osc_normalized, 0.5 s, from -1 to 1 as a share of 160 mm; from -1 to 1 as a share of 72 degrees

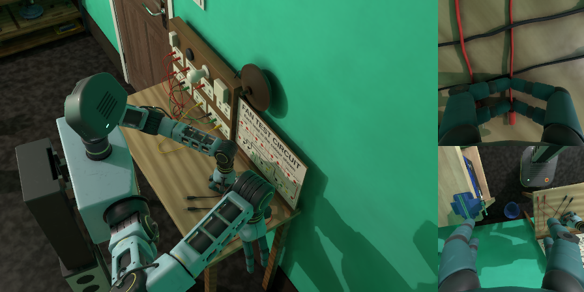R 315 -356 436, 0 0 -100, 0 100 0, 112, tips 19 -66 131, 19 66 131, -19 66 131, -19 -66 131. L 451 61 -7, -4 -7 -100, -84 54 0, 0, tips 19 6 110, 19 -7 110, -19 -8 108, -19 10 108. Base. Camera 52 -763 1382, 26 58 -77, 92 -39 2

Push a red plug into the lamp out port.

[0.000, 0.000, 0.000, 0.000, 0.000, 0.000, -1.00, 0.000, 0.000, 0.000, 0.000, 0.000, 0.000, 0.000, 0.000, 0.000, 0.000, 0.000, 0.000, -0.007, 0.042, 0.134, 0.002, 0.000, -0.014, 1.00, 0.000, 0.000, 0.000, 0.000, 0.000, 0.000, 0.000, 0.000, 0.000, 0.000, 0.000, 0.000, 0.000, 0.000, 0.000]
